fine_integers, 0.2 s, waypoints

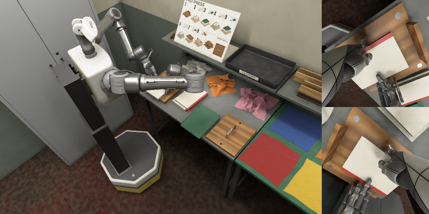R 461 -5 911, -16 93 -33, 2 -33 -94, 23, tips 30 104 101, 29 160 98, 6 128 133, -19 161 99. L 464 27 909, 20 -92 -34, 14 -31 94, 22, tips 30 -105 101, 29 -158 101, 6 -128 133, -19 -162 98. Base. Camera -132 -1103 2050, 29 58 -76, 81 -57 -14
46125,-479,91092,-19078,-1276,1330,2332,3039,10434,10112,2902,15984,9807,619,12789,13287,-1901,16141,9861,46448,2665,90908,18981,2777,959,2229,3044,-10466,10108,2883,-15819,10087,621,-12812,13283,-1865,-16181,9819,0,0,0

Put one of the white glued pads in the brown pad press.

45989,-89,91049,-18816,-1213,1292,2067,3025,10409,10126,2824,15401,10555,623,12788,13285,-1902,15643,10480,46486,2229,91000,18709,2775,1007,2035,3071,-10410,10110,2877,-15568,10471,626,-12829,13278,-1918,-15583,10655,0,0,0
